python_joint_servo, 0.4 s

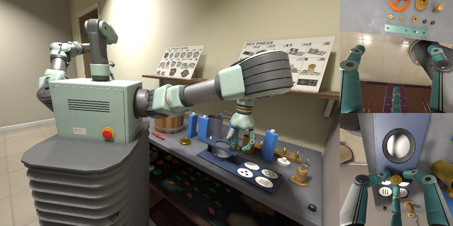R joints 60 136 -72 126 -101 88 -150, 99 -560 897, 0 0 -100, 43 -90 0, 35, tips 0 -25 147, 22 13 147, -22 13 147. L joints 128 32 -116 62 -105 127 -109, 559 291 1095, 0 0 -100, 0 -100 0, 142, tips 0 82 147, 71 -41 147, -71 -41 147. Torso joints 247. Base. Camera -539 -323 1213, 95 10 -28, 11 -99 4
right.servo_j([1.045, 2.374, -1.265, 2.206, -1.764, 1.541, -2.616])
right.gripper.move(0.035)
right.move_thumb(0.000, -0.025, 0.147)
right.move_index(0.022, 0.013, 0.147)
right.move_middle(-0.022, 0.013, 0.147)
left.servo_j([2.240, 0.556, -2.030, 1.086, -1.829, 2.210, -1.902])
left.gripper.move(0.142)
left.move_thumb(0.000, 0.082, 0.147)
left.move_index(0.071, -0.041, 0.147)
left.move_middle(-0.071, -0.041, 0.147)
torso.move(0.247)
base.move(0.000, 0.000, 0.000)

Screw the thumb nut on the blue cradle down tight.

right.servo_j([1.046, 2.373, -1.268, 2.208, -1.765, 1.540, -2.611])
right.gripper.move(0.024)
right.move_thumb(0.000, -0.020, 0.147)
right.move_index(0.017, 0.010, 0.147)
right.move_middle(-0.017, 0.010, 0.147)
